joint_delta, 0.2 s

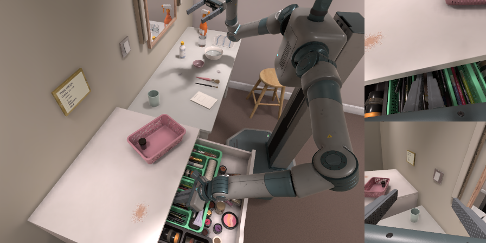R joints 43 38 -2 135 -112 81 14, 591 -194 465, 72 64 -28, 67 -75 0, 128. L joints 24 86 -56 90 -91 16 -14, 570 670 50, 67 -5 -74, -21 -97 -12, 10. Torso joints 712. Camera 493 1017 949, 9 -66 -75, -99 -14 0

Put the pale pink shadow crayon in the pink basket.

R499501501500500500500500 L482554486569434470597499
